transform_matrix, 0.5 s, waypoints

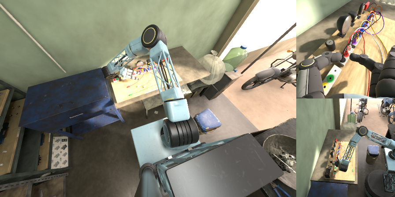R 806 99 111, 44 -70 -56, -84 -54 2, 19, tips 0 -22 158, 30 123 158, 0 20 160, -30 125 157. Camera 4 182 853, 49 -17 -86, -33 -94 0
matrix: 0.317 -0.840 0.440 0.806 -0.464 -0.542 -0.701 0.099 0.827 0.018 -0.561 0.111; gripper: 0.019; thumb: 0.000 -0.022 0.158; index: 0.030 0.123 0.158; middle: 0.000 0.020 0.160; ring: -0.030 0.125 0.157

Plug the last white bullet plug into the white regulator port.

matrix: 0.290 -0.922 0.257 0.729 -0.837 -0.375 -0.399 0.075 0.464 -0.099 -0.880 0.155; gripper: 0.020; index: 0.030 0.125 0.157
